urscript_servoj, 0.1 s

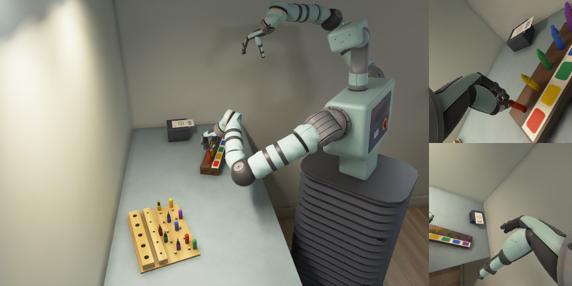R joints 142 40 -89 80 -110 101 -142, 490 21 496, 0 0 -100, 100 0 0, 81, tips 13 -10 103, 18 89 104, 3 90 105. L joints 42 50 -31 110 58 -105 91, 550 258 115, 7 6 -100, -97 -22 -8, 0, tips 13 -32 104, 20 -45 106, 5 -43 105. Torso joints 240. Base. Camera -313 1270 934, 55 -66 -51, -78 -63 -2
servoj([2.4783, 0.7012, -1.5541, 1.3942, -1.9183, 1.7666, -2.4781]) # right
rq_move(0) # right
set_thumb([0.013, -0.010, 0.103]) # right
set_index([0.018, 0.089, 0.104]) # right
set_middle([0.003, 0.090, 0.105]) # right
servoj([0.7380, 0.8668, -0.5497, 1.9235, 1.0174, -1.8404, 1.5872]) # left
rq_move(255) # left
set_thumb([0.013, -0.032, 0.104]) # left
set_index([0.020, -0.045, 0.106]) # left
set_middle([0.005, -0.043, 0.105]) # left
set_torso([0.240])
set_base([0.000, 0.000, 0.0000])

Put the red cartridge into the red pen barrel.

servoj([0.7350, 0.8630, -0.5534, 1.9177, 1.0054, -1.8298, 1.5832]) # left
set_thumb([0.013, -0.035, 0.103]) # left
set_index([0.020, -0.044, 0.105]) # left
set_middle([0.005, -0.041, 0.105]) # left
set_base([0.000, 0.000, -0.0003])
